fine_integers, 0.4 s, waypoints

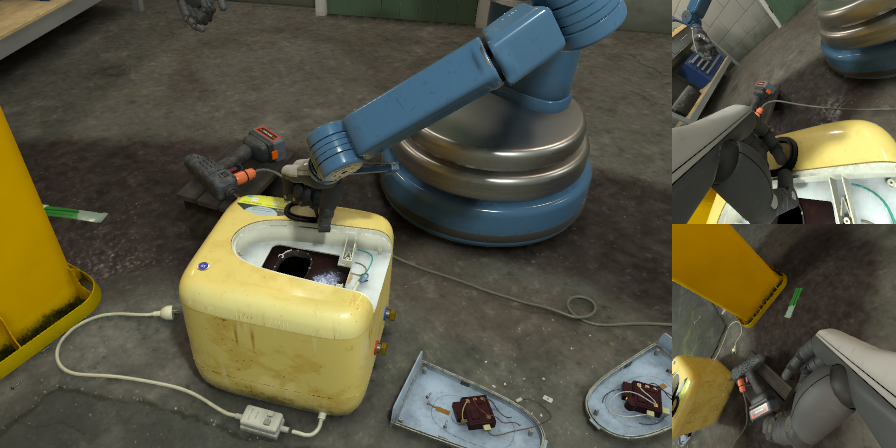R 516 -659 491, 3 91 -41, 71 -30 -64, 43, tips 21 22 177, 21 111 178, 9 62 105, -14 57 94, -31 55 85. L 731 125 308, 9 -4 -99, 42 91 0, 0, tips 24 -50 154, 26 -81 156, 9 -63 91, -14 -59 82, -31 -59 74. Camera 1330 916 1076, -50 -61 -61, -77 63 0
51574,-65867,49051,-18815,-7612,-5284,4291,2138,2206,17670,2147,11093,17792,886,6161,10508,-1385,5746,9353,-3062,5517,8459,73110,12454,30837,6591,29678,-353,25,2428,-5049,15401,2605,-8106,15581,909,-6301,9130,-1394,-5926,8202,-3083,-5851,7428

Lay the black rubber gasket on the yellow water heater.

51575,-65865,49053,-18828,-7612,-5297,4285,2159,2165,17668,2146,11163,17789,888,6197,10433,-1391,5746,9367,-3006,5537,8381,73089,12432,30805,6593,29675,-357,1311,2428,-4349,15401,2334,-9401,15657,909,-6168,10231,-1394,-5726,8802,-3092,-5829,7962
